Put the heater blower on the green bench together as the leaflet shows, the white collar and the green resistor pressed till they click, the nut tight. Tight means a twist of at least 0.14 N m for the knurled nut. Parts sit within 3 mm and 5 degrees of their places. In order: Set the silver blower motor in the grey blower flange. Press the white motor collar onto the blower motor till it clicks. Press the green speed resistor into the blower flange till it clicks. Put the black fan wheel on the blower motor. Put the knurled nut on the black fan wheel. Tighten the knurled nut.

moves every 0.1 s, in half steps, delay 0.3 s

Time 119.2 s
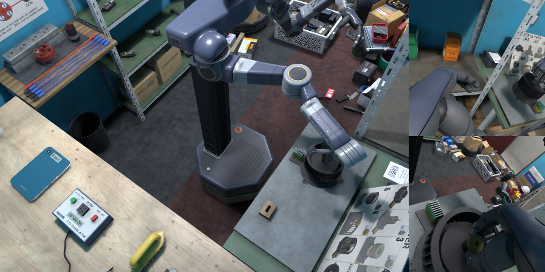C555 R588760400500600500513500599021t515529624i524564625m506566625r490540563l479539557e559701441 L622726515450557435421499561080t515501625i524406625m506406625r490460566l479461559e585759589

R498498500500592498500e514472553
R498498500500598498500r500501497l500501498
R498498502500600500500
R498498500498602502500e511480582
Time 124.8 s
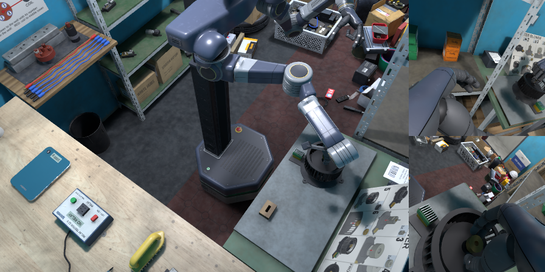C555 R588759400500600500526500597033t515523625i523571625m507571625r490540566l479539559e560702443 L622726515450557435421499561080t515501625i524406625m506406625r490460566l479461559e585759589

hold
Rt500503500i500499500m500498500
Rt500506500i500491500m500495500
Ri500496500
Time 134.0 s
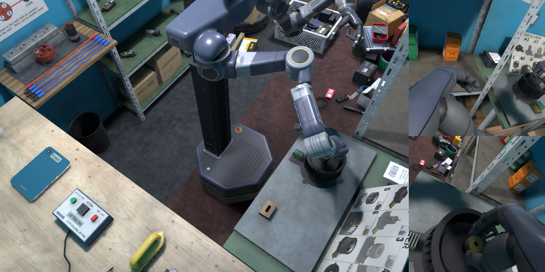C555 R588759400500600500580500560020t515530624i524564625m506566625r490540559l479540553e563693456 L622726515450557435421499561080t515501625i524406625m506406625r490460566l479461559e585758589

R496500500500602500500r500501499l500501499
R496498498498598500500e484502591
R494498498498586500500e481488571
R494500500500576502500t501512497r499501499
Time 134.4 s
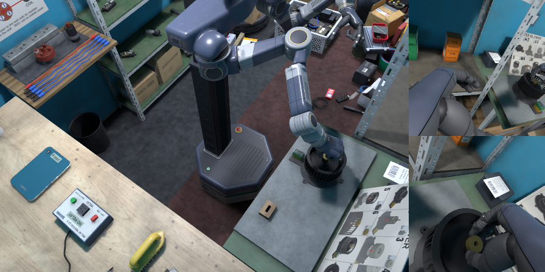C555 R588759401500600501597500478020t515530624i524564625m506566625r490541557l478541552e564689476 L622726515450557435421499561080t515501625i524406625m506406625r490460566l479461559e585758589

R496500500500570502500
R496500498498568502500
R496498498498566500500
R496498498500568500500e497580516
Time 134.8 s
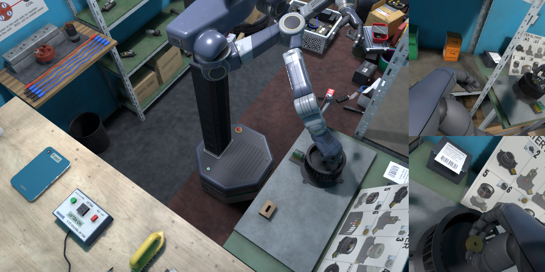C555 R588759401500600501563500422020t515530624i524564625m506566625r490542556l478542551e560688493 L622726515450557435421499561080t515501625i524406625m506406625r490460566l479461559e585759589

R496498498502576500500e498610500
R496500500500584500500e501598480
R496500500500592500500
R494500500500598500500
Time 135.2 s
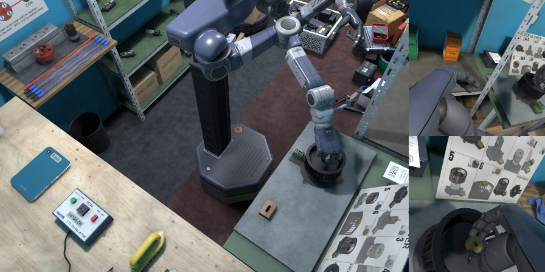C555 R588759400500600500517500401020t515530624i524564625m506566625r490543556l478542551e559700500 L622726515450557435421499561080t515501625i524406625m506406625r490460566l479461559e585759589

R494500498500592500500
R494498500500578498500e521482431
R494498500502558498500
R494498500502540498500e512476454
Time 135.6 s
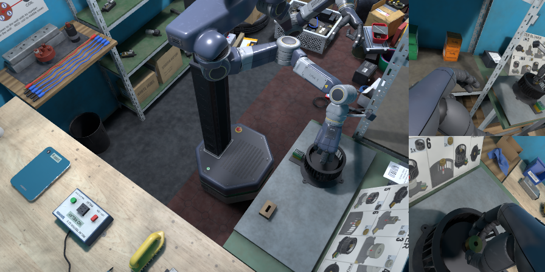C555 R588759400500600500451499413020t515529624i524564625m506566625r490543556l478542551e560714492 L622726515450557435421499561080t515501625i524406625m506406625r490460566l479461559e585759589

R494498500502522498500
hold
Rt499513496i499495499
hold
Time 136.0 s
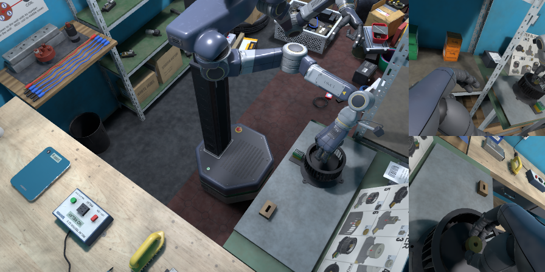C555 R588759400499600499418499443020t515529624i524563625m506565625r490543556l478542551e564711480 L622726515450557435421499561080t515501625i524406625m506406625r490460566l479461559e585759589

R496498500500500500500
hold
hold
hold
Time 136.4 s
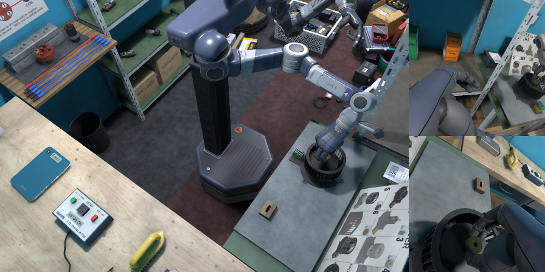C555 R588759400499600499416499446020t515528624i523563625m506565625r490543556l478542551e564710479 L622726515450557435421499561080t515501625i524406625m506406625r490460566l479461559e585759589

Rm500495498
R494498502502494498500t500506498i500498499m500498499
R494498502502484498500t500499500i500501500m500501500
R496500502502466498500t500499500i500502500m500502500
R496500502502446498500t499498500i500503500m500503500
R498500502502424498500t499497500i500504500m500504500e483502567
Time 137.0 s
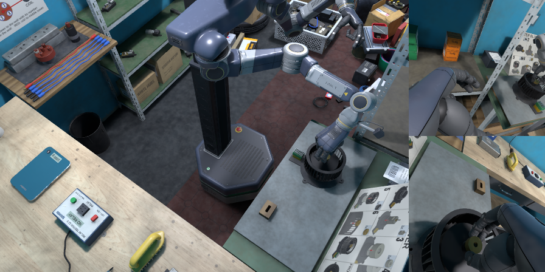C555 R588759400499600499417499444021t515527624i524563625m506565625r490543556l478542551e564711479 L622726515450557435421499561080t515501625i524406625m506406625r490460566l479461559e585759589

R498500502502410498500i500504500
R498498502500406498500i500503500m500502500r500500501l500500501
R498498500498408498500i500502500m500501500r500500503l500498504e486470545
R498500500498414500500i500502500m500501500r501497505l500499503
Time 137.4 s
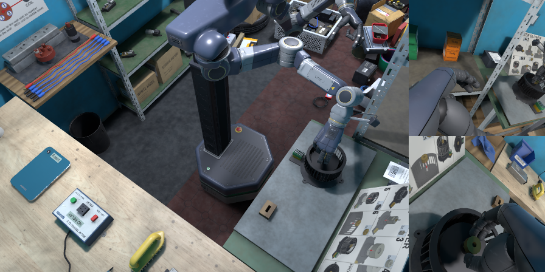C555 R588759400500600501450500413029t515524624i523567625m506569625r490543556l478542551e561712490 L622726515450557435421499561080t515501625i524406625m506406625r490460566l479461559e585759589

R498500500498422500500r500498506l501498505
R498498500500428498500r500499503l500500503
R496498500500428498500r500500502l500500503e509460480
R496500500498428500500r500500502l500500502 Le500500500
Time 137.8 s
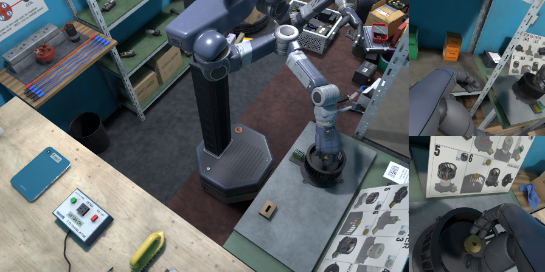C555 R588759400499600500515501401032t515523624i523570625m506570625r490541560l478540554e559706500 L622726515450557435421499561080t515501625i524406625m506406625r490460566l479461559e586759589

R496500500500422500500e518486449
R496498500500414500500r500500502l501500501 Le496498498
R496502498500406500500r500500502l501500501e521500419
R498500500500402498500r500500502 Le504502502
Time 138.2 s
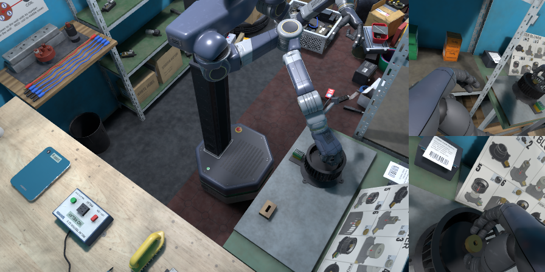C555 R588759401499600500564501423033t515523624i523571625m506570625r490540563l478540558e560697496 L622726515450557435421499561080t515501625i524406625m506406625r490460566l479461559e586759589

R498498500502400498500l500499501e512502400
R496500500502400500500e504502396
R494500500502400500500
R494502502502400500500
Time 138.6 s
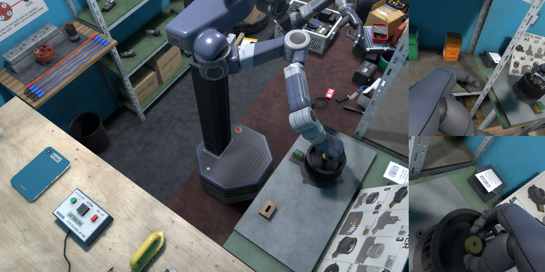C555 R588759400500600499598500483033t515523624i523571625m506570625r490540566l479540559e564697479 L622727515450557435421499561080t515501625i524406625m506406625r490460566l479461559e585758589

R494500502500400500500e489520418
R494500502500400502500e487512425
R494500500502404502500e483494431 Le502498500
R496500500502418500500e482492439
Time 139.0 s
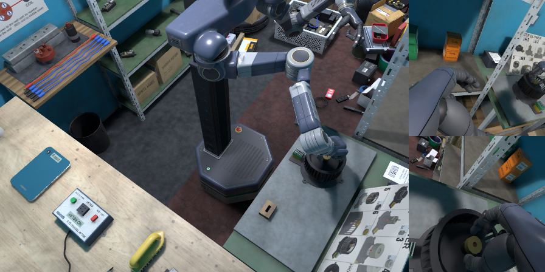C555 R588759400500600500583500555033t515523624i523571625m506570625r490540566l478539560e564700459 L622726515450557435421499561080t515501625i524406625m506406625r490460566l479461559e586759589

R498498500500434498500
R496500500500454500500
R496500502500474500500e493498482 Le500500500
R498498500500488500500
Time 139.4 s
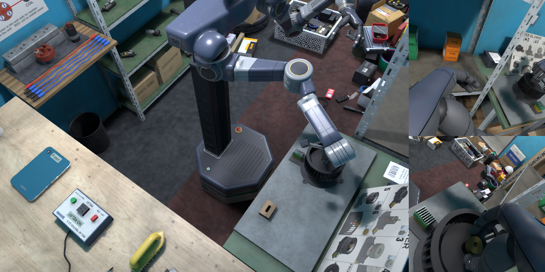C555 R588759400500600500531500595033t515523624i523571625m506570625r490540566l478539560e561700445 L622726515450557435421499561080t515501625i524406625m506406625r490460566l479461559e585758589

R498498500
hold
hold
Rt500505500i500496500m500496500
